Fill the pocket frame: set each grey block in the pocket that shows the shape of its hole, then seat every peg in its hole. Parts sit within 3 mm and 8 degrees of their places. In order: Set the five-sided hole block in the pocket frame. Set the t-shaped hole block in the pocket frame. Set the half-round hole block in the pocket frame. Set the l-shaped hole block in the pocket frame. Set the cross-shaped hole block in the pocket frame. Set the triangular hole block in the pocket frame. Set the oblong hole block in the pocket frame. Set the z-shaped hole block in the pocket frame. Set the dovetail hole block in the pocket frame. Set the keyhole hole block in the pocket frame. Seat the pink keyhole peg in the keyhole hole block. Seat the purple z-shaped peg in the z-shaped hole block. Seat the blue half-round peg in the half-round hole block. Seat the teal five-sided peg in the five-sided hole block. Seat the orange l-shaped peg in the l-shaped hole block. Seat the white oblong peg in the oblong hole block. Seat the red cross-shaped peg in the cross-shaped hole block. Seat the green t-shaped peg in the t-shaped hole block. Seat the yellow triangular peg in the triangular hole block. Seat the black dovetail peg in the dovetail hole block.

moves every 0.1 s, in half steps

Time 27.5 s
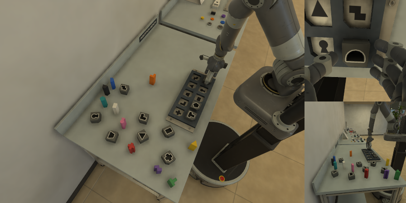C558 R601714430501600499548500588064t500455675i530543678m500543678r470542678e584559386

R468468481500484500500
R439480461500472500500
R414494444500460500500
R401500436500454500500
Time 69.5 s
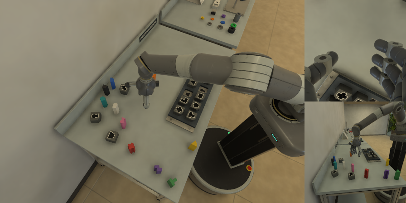C558 R495701373500600500492500600064t500455676i530543678m500542678r470543678e564584320

B522501542
R503498503 B515501525
R502500506 B507500510
R502500506 B508500493
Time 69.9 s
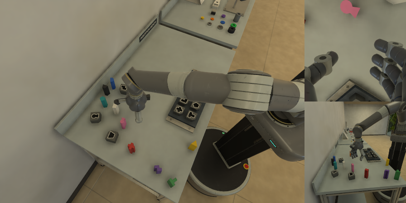C558 R486701356500600500484500599064t500455676i530543678m500542678r470543678e559584309

B518500476
R497502503 B531499460
R494504500499500498500 B541498446
R497502505 B548497438
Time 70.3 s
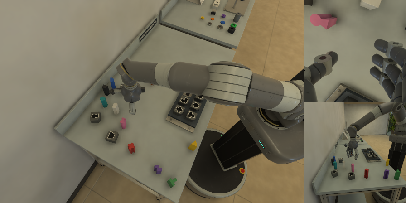C558 R478701371500600500495500600064t500455676i530543678m500542678r470543678e545584316

B552497434
B552497434
B549497438
B543498446
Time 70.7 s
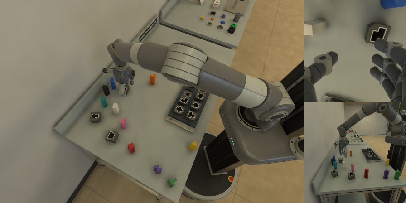C558 R466701400500600500515500599064t500455676i530543678m500542678r470543678e521584333

B533499459
R501498497 B520499474
R503496497
R503496497
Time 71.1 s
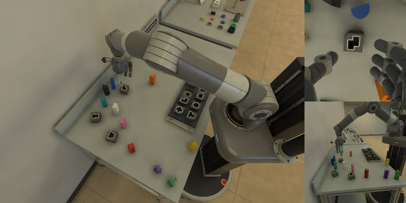C558 R463701413500600500524500597064t500455676i530543678m500542678r470543678e512584341

hold
hold
hold
hold
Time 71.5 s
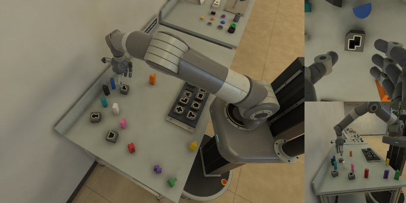C558 R463701412500600500523500597064t500455676i530543678m500542678r470543678e512584341

R500502500
R497520499500502500500
R496542499500506500500
R496556499500506500500
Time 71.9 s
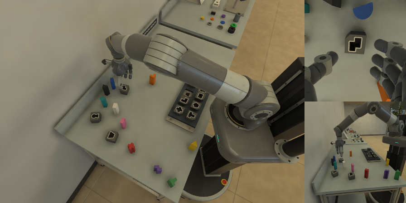C558 R462705412500600500525500597064t500455676i530543678m500542678r470543678e510587341

R496562499500504500500
R498558501
R499548498
R500534500
